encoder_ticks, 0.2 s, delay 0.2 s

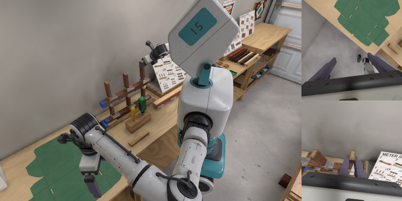R joints 121 71 -108 128 -120 88 -96, 500 -376 359, 63 -33 -70, -47 -88 0, 18. L joints 4 110 13 105 114 -101 38, 346 455 383, 0 0 -100, 33 -94 0, 128. Torso joints 382. Base. Camera 63 718 1020, 25 -72 -64, -95 -32 -1
3423,2855,817,3509,678,3047,954,18,2093,3297,2201,3240,3342,900,2482,128,382,0,0,2048

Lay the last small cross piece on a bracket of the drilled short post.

3413,2858,812,3514,666,3041,961,0,2092,3297,2201,3240,3343,900,2482,128,382,0,0,2048
